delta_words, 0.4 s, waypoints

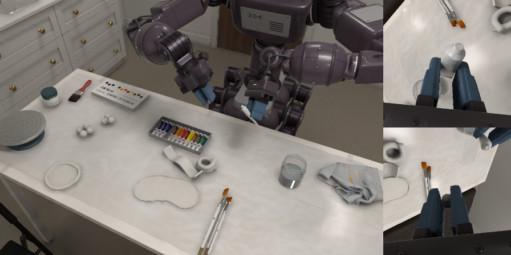R 49 568 713, 54 78 -30, 80 -59 -10, 13. L 191 626 706, -29 70 -65, -34 56 75, 19. Camera 849, 0 69 72, 100 0 0

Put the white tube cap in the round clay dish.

R left 91 down 10 near 12 tipaway 12 cw 36 tipright 5 close 3 L right 16 up 5 near 40 tipnear 5 cw 14 tipright 15 close 2
